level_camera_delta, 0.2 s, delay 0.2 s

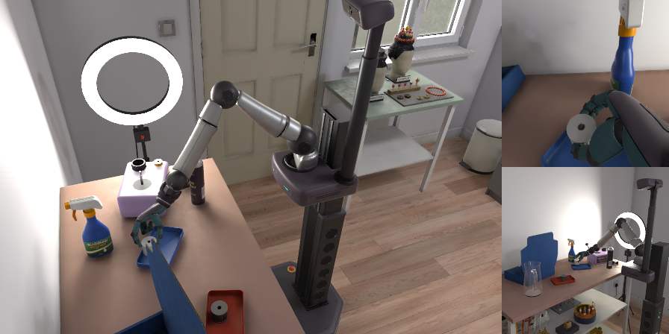R -330 1046 971, 12 73 -67, -98 0 -18, 44, tips 15 16 124, 24 76 125, 7 76 125, -9 41 58, -21 39 53. Base. Camera 2120, 1 59 81, 100 -2 0

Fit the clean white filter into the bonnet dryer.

R500491504500498500485t501523495i499488498m500489497r499503498l500502498 B500500500
